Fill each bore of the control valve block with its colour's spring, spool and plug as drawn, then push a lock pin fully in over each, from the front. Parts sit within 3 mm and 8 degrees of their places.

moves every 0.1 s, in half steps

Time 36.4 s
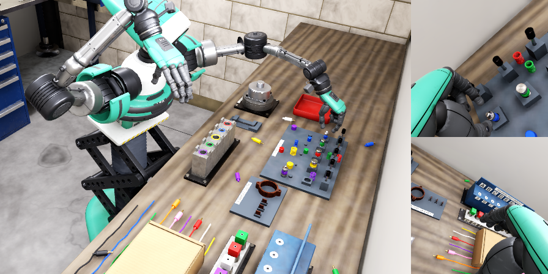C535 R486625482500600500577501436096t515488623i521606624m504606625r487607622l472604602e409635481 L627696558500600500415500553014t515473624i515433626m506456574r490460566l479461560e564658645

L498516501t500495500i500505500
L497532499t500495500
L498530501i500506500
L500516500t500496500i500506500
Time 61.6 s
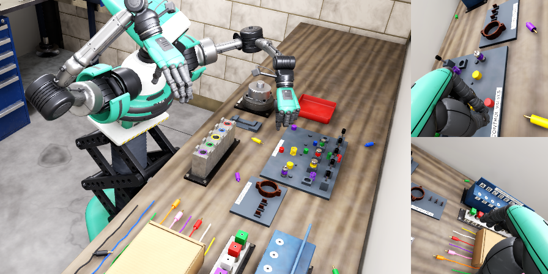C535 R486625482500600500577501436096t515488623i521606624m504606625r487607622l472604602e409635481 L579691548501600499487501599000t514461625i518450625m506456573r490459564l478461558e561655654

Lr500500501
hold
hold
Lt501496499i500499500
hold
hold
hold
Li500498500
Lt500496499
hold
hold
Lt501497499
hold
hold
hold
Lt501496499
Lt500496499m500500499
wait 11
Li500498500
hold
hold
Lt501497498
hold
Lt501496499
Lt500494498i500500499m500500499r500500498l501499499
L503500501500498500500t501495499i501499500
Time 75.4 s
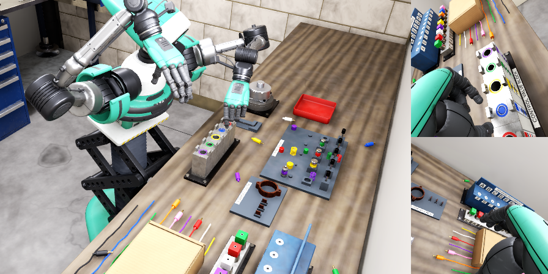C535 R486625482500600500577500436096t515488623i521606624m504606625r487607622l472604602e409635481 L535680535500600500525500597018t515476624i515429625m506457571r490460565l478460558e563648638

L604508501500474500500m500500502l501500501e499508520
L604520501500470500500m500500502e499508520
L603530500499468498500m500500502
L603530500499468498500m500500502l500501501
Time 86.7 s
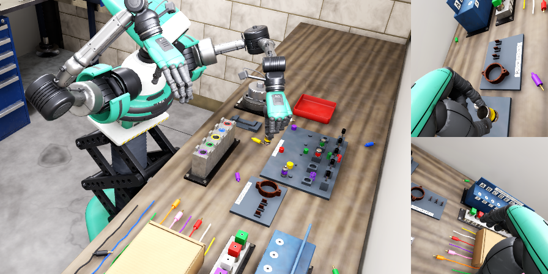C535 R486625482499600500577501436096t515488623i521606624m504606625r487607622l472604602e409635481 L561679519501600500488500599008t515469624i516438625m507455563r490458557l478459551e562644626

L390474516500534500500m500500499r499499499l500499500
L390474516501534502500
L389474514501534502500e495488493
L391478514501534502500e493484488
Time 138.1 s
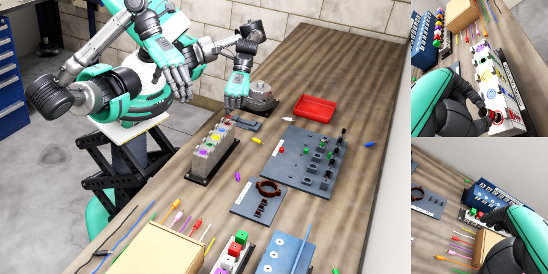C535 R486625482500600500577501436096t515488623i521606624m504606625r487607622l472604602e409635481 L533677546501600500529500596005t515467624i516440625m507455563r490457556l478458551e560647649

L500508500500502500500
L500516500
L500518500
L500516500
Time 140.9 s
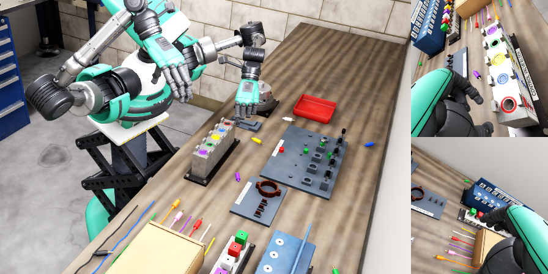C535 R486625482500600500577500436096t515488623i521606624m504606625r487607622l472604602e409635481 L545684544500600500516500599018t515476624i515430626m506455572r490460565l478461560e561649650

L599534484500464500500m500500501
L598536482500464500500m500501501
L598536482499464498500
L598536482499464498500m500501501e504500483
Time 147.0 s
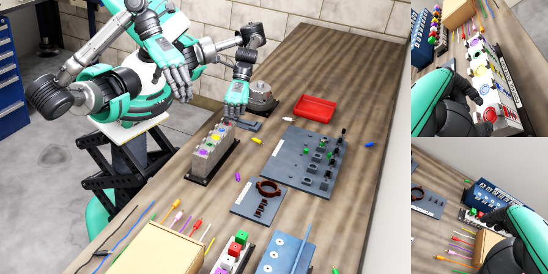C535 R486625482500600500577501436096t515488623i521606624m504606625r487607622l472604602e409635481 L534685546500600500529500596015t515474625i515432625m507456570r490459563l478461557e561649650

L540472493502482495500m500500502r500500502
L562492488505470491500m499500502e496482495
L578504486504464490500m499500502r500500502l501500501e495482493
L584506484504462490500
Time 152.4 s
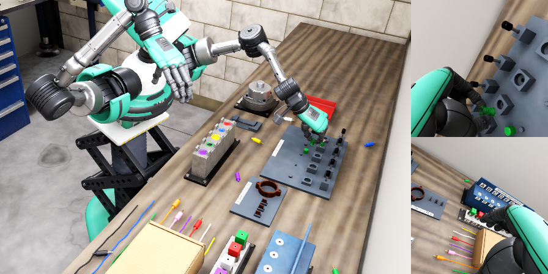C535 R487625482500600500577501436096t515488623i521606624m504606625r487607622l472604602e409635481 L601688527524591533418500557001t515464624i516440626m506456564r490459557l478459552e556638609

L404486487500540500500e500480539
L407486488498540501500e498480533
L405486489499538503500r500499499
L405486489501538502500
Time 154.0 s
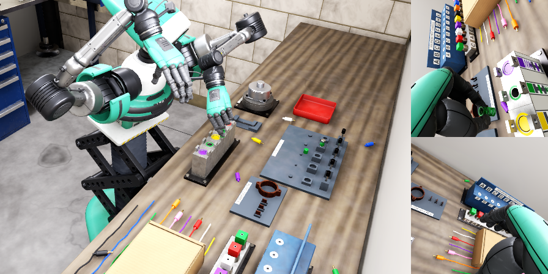C535 R486625482500600500577501436096t515488623i521606624m504606625r487607622l472604602e409635481 L524677516541591493518500598002t515464624i516440626m506455563r490457556l478458551e553629616

L444518494501524502500t503488496e498502484
L469528497501514502500
L488528498
L500520500
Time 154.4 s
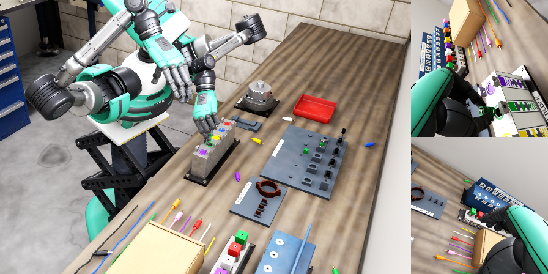C535 R486625482500600500577501436096t515488623i521606624m504606625r487607622l472604602e409635481 L516681514540591488530499595001t516464624i516440626m506455563r490457556l478458551e553630613

hold
hold
hold
L501502502
L501506502
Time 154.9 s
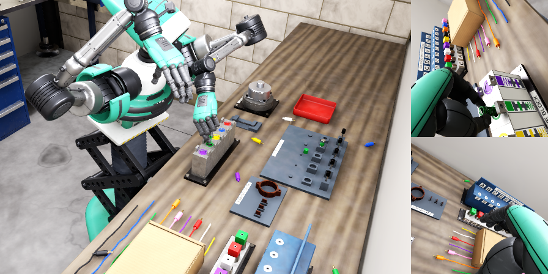C535 R486625482500600500577501436096t515488623i521606624m504606625r487607622l472604602e409635481 L516683515540591488530499596001t516464624i516440626m506455563r490457556l478458551e553630613

L501514502
L500518500
L500514500t501489497i501512496
hold
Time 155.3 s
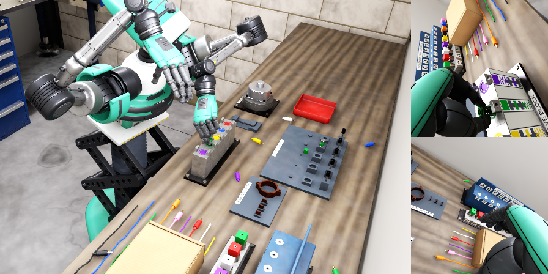C535 R487625482500600500577501436096t515488623i521606624m504606625r487607622l472604602e409635481 L517685515540591488529500596001t515464624i516440626m506455563r490457556l478458551e554631613

hold
hold
L501496502
L501486502
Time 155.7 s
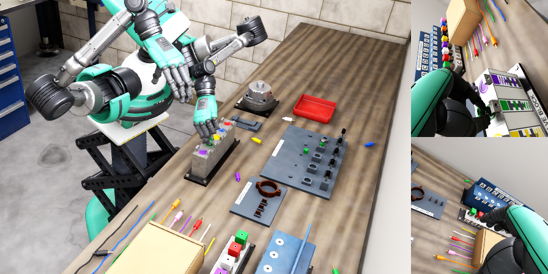C535 R486625482500600500577501436096t515488623i521606624m504606625r487607622l472604602e409635481 L516685515540591488530500596001t515464624i516440626m506455563r490457556l478458551e554631613

L500482500
L498482501
hold
L500496500
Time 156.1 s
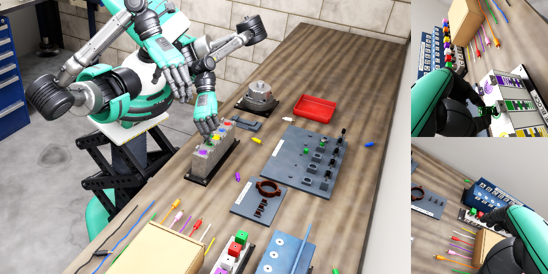C535 R486625482500600500577501436096t515488623i521606624m504606625r487607622l472604602e409635481 L516682515540591488530500596002t516464625i516440625m506455563r490457556l478458551e553631613

hold
hold
L501506502
L501512502
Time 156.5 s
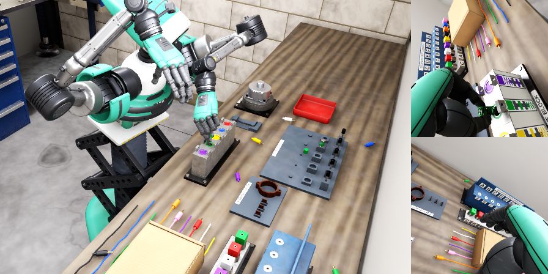C535 R486625482500600500577501436096t515488623i521606624m504606625r487607622l472604602e409635481 L516682515540591488529499596002t516464625i516440625m506455563r490457556l478458551e553631613

L501518502
L500520500e499500498
L500514500
hold
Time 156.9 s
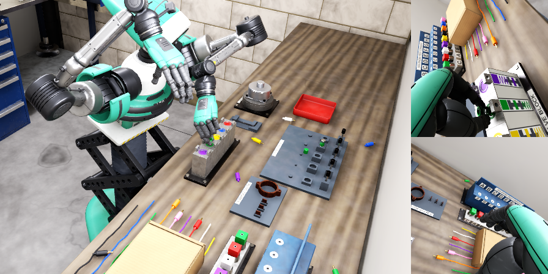C535 R487625482500600500577501436096t515488623i521606624m504606625r487607622l472604602e409635481 L517685515540591488529500596001t515464624i516440625m506455563r490457556l478458551e553631613

hold
L499496503
L500488500
L500484500
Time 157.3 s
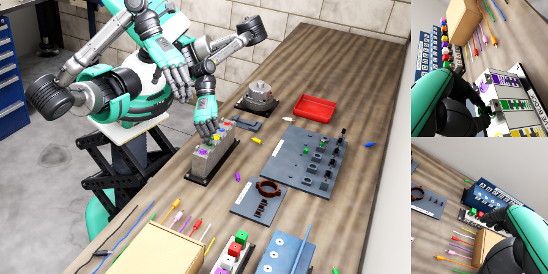C535 R487625482500600500577501436096t515488623i521606624m504606625r487607622l472604602e409635481 L517684515540591488530500596001t516464624i516440625m506455563r490457556l478458551e553631613

L500484500
L500488500
hold
hold
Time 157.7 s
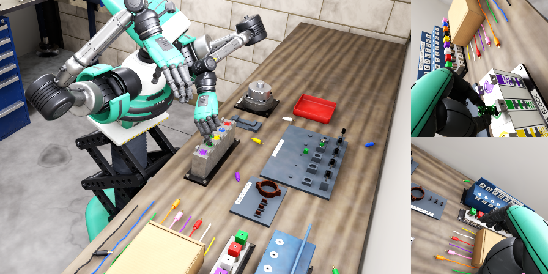C535 R486625482500600500577501436096t515488623i521606624m504606625r487607622l472604602e409635481 L517682515540591488529499596001t516464625i516440625m506455563r490457556l478458551e553631613

L500500500
hold
L499504503
L499510503t500489497
L499516503
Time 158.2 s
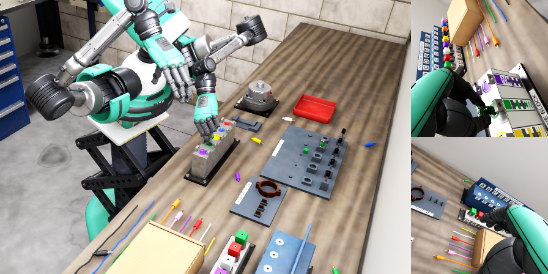C535 R486625482500600500577501436096t515488623i521606624m504606625r487607622l472604602e409635481 L517684515540591488529499596001t516464625i516440625m506455563r490457556l478458551e553631613

L500520500
L500514500
hold
hold
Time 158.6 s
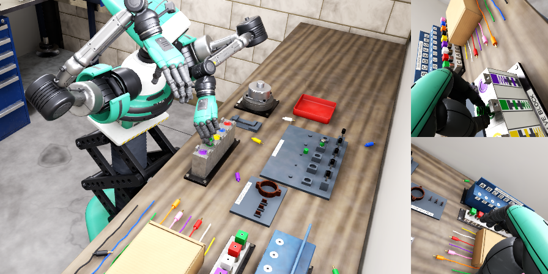C535 R486625482500600500577501436096t515488623i521606624m504606625r487607622l472604602e409635481 L517685515540591488529500596001t514463625i516440625m506455563r490457556l478458551e554632613

L501494502
L500486500
L500482500
L499484498
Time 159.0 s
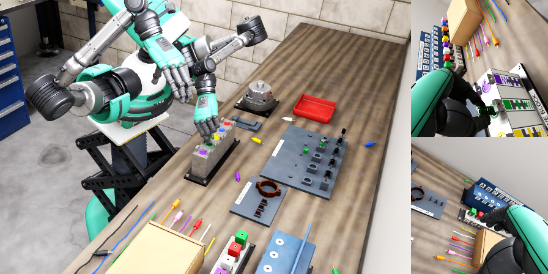C535 R486625482500600500577501436096t515488623i521606624m504606625r487607622l472604602e409635481 L517683515540591488529499596001t515464625i516440625m506455563r490457556l478458551e554631613

hold
L500496500
hold
hold
L498502501495500493500
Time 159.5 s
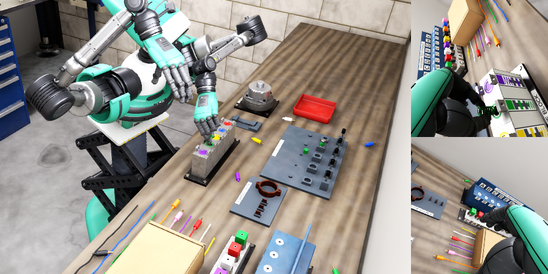C535 R486625482500600500577501436096t515488623i521606624m504606625r487607622l472604602e409635481 L517682515540591488529500596001t515464625i516440625m506455563r490457556l478458551e553631613

L496504501490500487500e491484504
L495504504486500482500
L495504504485500480500
L497504503489500483500
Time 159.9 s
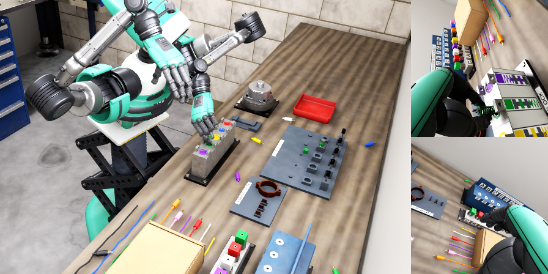C535 R486625482500600500577501436096t515488623i521606624m504606625r487607622l472604602e409635481 L516683515551583480530505595001t515464625i516440625m506455563r490457556l478458551e552628614

L498502501493500488500
L500502500
hold
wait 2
L501502502
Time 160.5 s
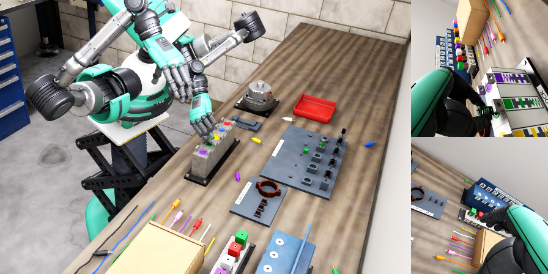C535 R486625482500600500577501436096t515488623i521606624m504606625r487607622l472604602e409635481 L516683515554581478530506595001t515464625i516440625m506455563r490457556l478458551e551627613

L501506502
L500510500
L500510500
L500510500
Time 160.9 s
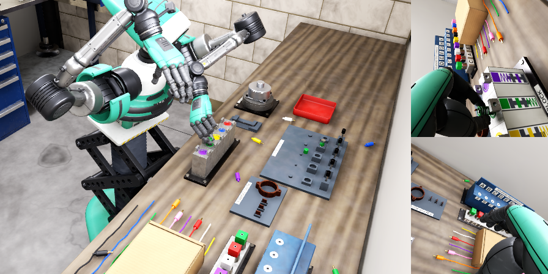C535 R486625482500600500577501436096t515488623i521606624m504606625r487607622l472604602e409635481 L517685515554581478530506595001t515464625i516440625m506455563r490457556l478458551e551628613

L500508500
hold
hold
hold
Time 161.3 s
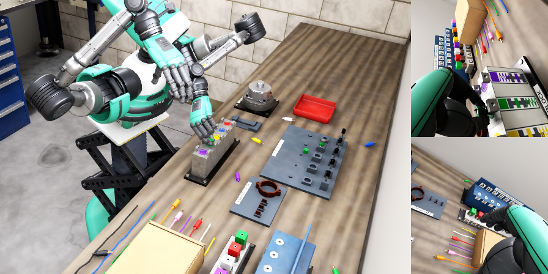C535 R486625482500600500577501436096t515488623i521606624m504606625r487607622l472604602e409635481 L517686515554581478530506595001t513463624i516440625m506455563r490457556l478458551e551629612

L500500500t504490497
L501498497
hold
L501500497
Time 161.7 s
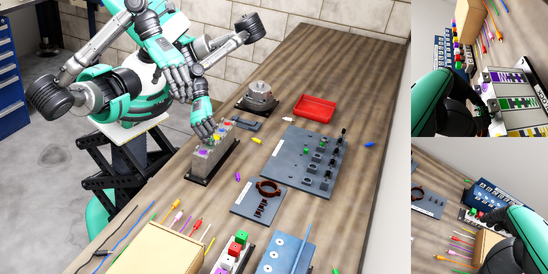C535 R487625482500600500577501436096t515488623i521606624m504606625r487607622l472604602e409635481 L517686514554581478530506595001t516464625i516441625m506455563r490457556l478458551e551629612

hold
L500502500
L500504500
L500504500
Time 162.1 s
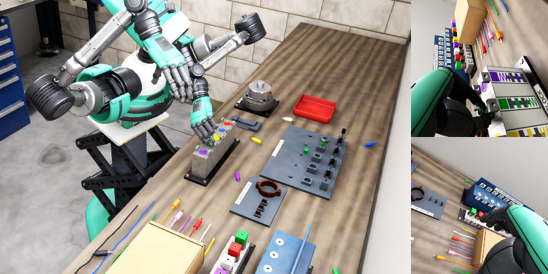C535 R486625482500600500577501436096t515488623i521606624m504606625r487607622l472604602e409635481 L517686514554581478530506595001t516464625i516441625m506455563r490457556l478458551e552629612

L500504500
hold
hold
L500500500t501492497i501509497
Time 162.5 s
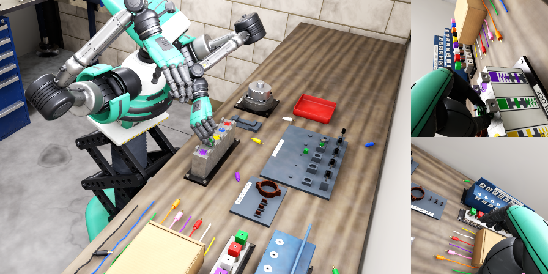C535 R486625482500600500577501436096t515488623i521606624m504606625r487607622l472604602e409635481 L517686514554581478530506595001t515464625i516441625m506455563r490457556l478458551e552629612

L500498500t500497499i500503499
Lt500501500i500499500
Lt500501500i500499500
Lt500502500i500498500
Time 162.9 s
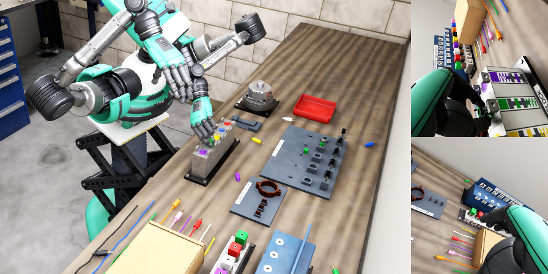C535 R486625482500600500577501436096t515488623i521606624m504606625r487607622l472604602e409635481 L517686514554581478530506595004t515466625i516439626m506455563r490457556l478458551e552629612

Lt501502500i500498500
Lt500507500i499495500m500500502r500501501l500501501
Lt500506500m500499504r500503503l500500503
Lm500501504r500502506l500501503
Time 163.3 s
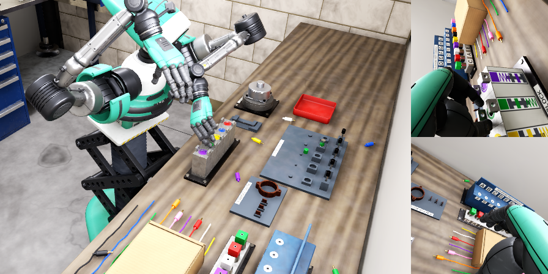C535 R486625482500600500577501436096t515488623i521606624m504606625r487607622l472604602e409635481 L517686514554581478530506595012t515471625i515435626m506455565r490459557l478459552e552629612

Lt500501500m500502507r500501504l501502506
Lm500501505r500500503
L500494500t500502500i500499500m500499504r500500502l500500503
L507476501500498500500i500498500m500500502r500500502l500500502e496488512
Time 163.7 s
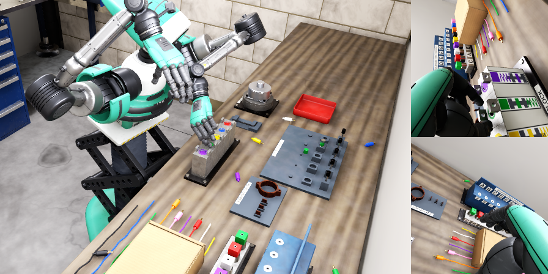C535 R486625482500600500577501436096t515488623i521606624m504606625r487607622l472604602e409635481 L517685514554581478530506595014t515473625i515433626m506456571r490460563l478460558e552629612

L522462506499496503500m500500503r500500502e500490526
L558474516497486510500m500500502r500500502e517506547
L592496526499478518500m500500502r500500502e528526560
L609508530500474522500r500500502e531534565
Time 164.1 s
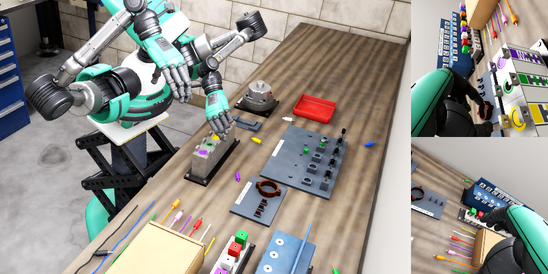C535 R486625482500600500577500436096t515488623i521606624m504606625r487607622l472604602e409635481 L528681517551584482521508597015t515474625i515431626m506456574r490460565l478461559e554630621

L611510531499474520500e527538562
L611510529499474520500e522536560
L609510530499474520500e517534553
L609510530499474520500e512530547
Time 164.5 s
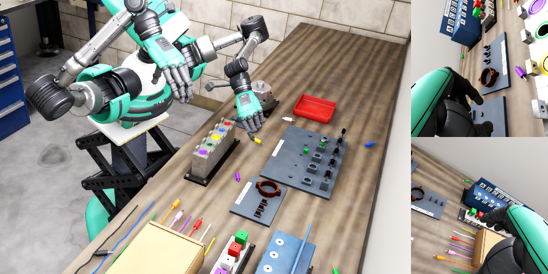C535 R486625482500600500577500436096t515488623i521606624m504606625r487607622l472604602e409635481 L554684524538592491498511599015t515474625i515431626m507456574r490460566l478461559e559638633

L611510531499474518500
L611512531499474518500
L611510531499474520500
L611510531499476520500
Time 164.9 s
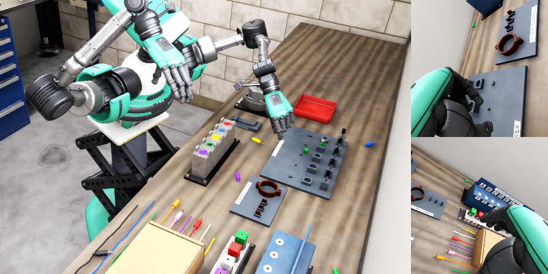C535 R487625482500600500577501436096t515488623i521606624m504606625r487607622l472604602e409635481 L577686531525597496478510597015t515474625i515431626m507456574r490460566l478461559e561644641

L611508531499476520500e503514512
L610508531499474518500
L610510531500474517500
L611512531501474519500
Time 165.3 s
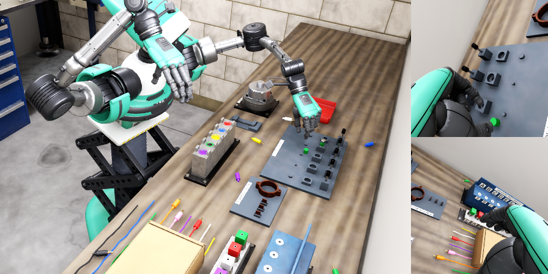C535 R486625482500600500577500436096t515488623i521606624m504606625r487607622l472604602e409635481 L600689537512599499460505592015t515474625i515431626m507456574r490460566l478461559e562648642

L609510530499474518500
L600514529498476516500
L582518523499480513500
L548524513e504506483
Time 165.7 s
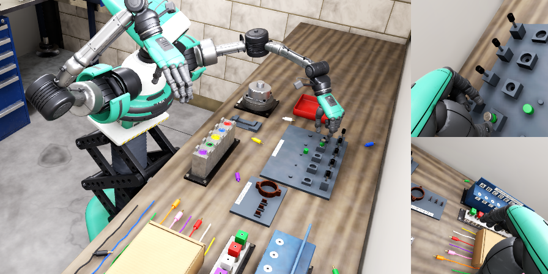C535 R487625482500600500577500436096t515488623i521606624m504606625r487607622l472604602e409635481 L617692542500600499447501585015t515474625i515431626m507456574r490460566l478461559e564652637

L517526504
L501516502
hold
hold
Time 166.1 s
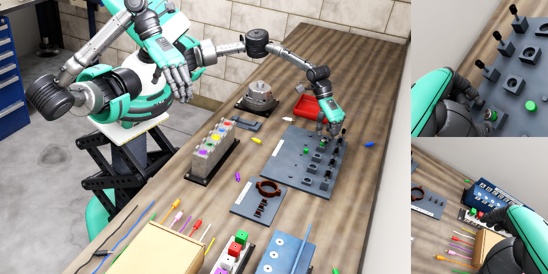C535 R486625482500600500577500436096t515488623i521606624m504606625r487607622l472604602e409635481 L619695543500600499446501584015t515474625i515431626m507456574r490460566l478461559e564652637

hold
L499508498500498500500t500495500i500505500
L499518498t500494500i500506500
L499518498t500494500i500507500
L500508500t500494500i501507500
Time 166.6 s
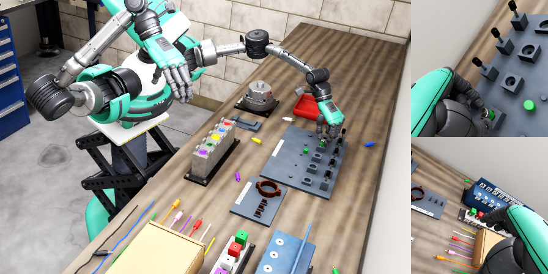C535 R487625482500600500577501436096t515488623i521606624m504606625r487607622l472604602e409635481 L619698542500600499445501583007t515469625i515437626m507456574r490460566l478461559e564653637

L500502500t500495500i501507500
Li501507500
Lt501495498i501505498
Lt501490496i501509496m500500497r500500498l501500498
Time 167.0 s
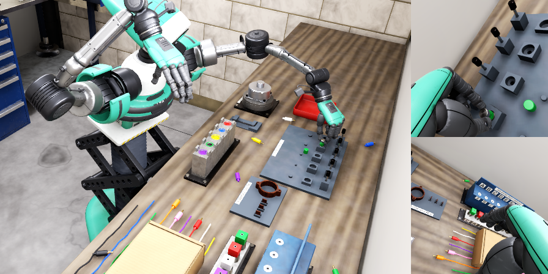C535 R486625482500600500577501436096t515488623i521606624m504606625r487607622l472604602e409635481 L619698542500600499445501584004t515468625i516441627m506456574r490460566l478461559e564653637

Lt502486495i502512495r500500497
Lt501487496m500500497l501499497
L498496501m500500497r500500497
L498478501t501488497m500500497r500500497l500500498
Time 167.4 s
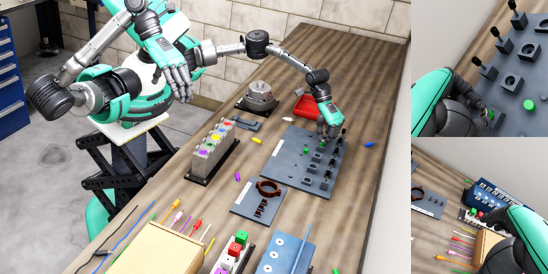C535 R487625482500600500577501436096t515488623i521606624m504606625r487607622l472604602e409635481 L619698542500600499445501584003t515466624i516441626m507456571r490460563l479460556e564653637

L497456499m500500497r500500497l500500498
L480444493500506500500
L456444487500512500500m500500497r500500497l500499498
L427456480500518500500e492478512
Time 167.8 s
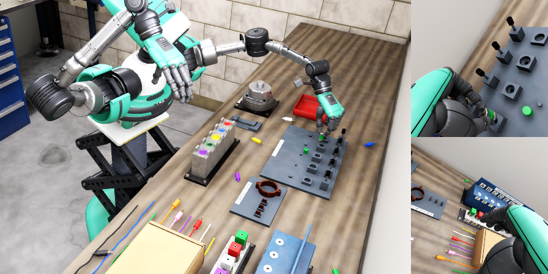C535 R487625482500600500577501436096t515488623i521606624m504606625r487607622l472604602e409635481 L615689541500600499449501586003t515466625i516441626m507456567r491460560l479460554e564650637

L405472473500522500500e494480511
L393480470501526502500m500500497r499499498l500499498e495486509
L391480470501526502500e495486504
L393480470501526502500
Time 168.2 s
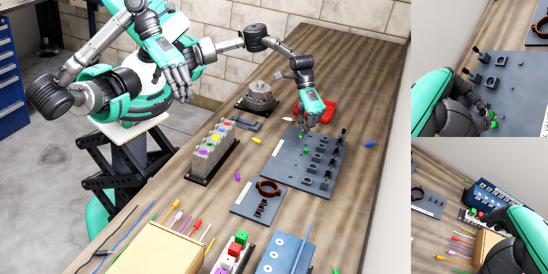C535 R486625482500600500577501436096t515488623i521606624m504606625r487607622l472604602e409635481 L597684536500600500462500593003t515466625i516441626m507456564r490459557l478459552e562647639

L393480470500526500500m500499499r500498499
L393480470500528500500
L393480470499528503500
L393480470499526503500e496482478
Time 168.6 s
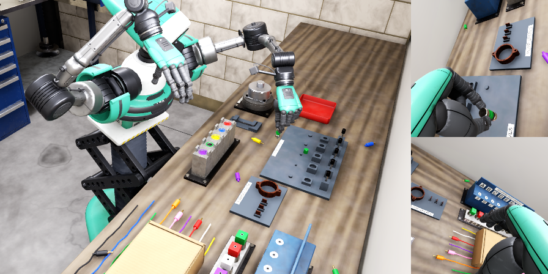C535 R487625482499600500577501436096t515488623i521606624m504606625r487607622l472604602e409635481 L574680530501600500481500598003t515466625i516441626m507455563r490458556l478458551e562645637

L393480470501526502500e493478473
L395480469500526500500e494480468
L395482469500526500500e494484464
L393478470498526501500e491480462
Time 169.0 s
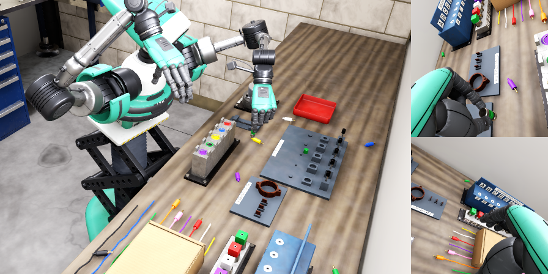C535 R487625482500600500577501436096t515488623i521606624m504606625r487607622l472604602e409635481 L549676523501600500502500600003t515466625i516441626m507455563r490458556l478458551e561640630

L393480470501526502500e490482454
L393478470501526502500e490484452
L396484471500526500500e486484450
L408498474498522501500e487488456
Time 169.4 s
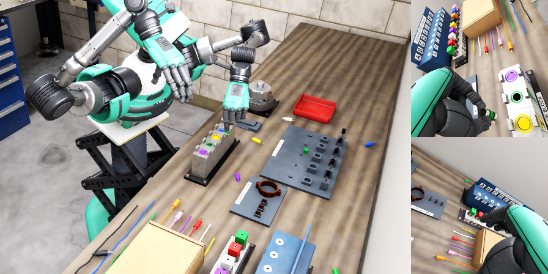C535 R486625482499600500577501436096t515488623i521606624m504606625r487607622l472604602e409635481 L527672517500600500521500598003t515466625i516441626m507455563r490458556l478458551e558636620

L427512480498518501500
L459524489
L486526497501504502500
L500518500
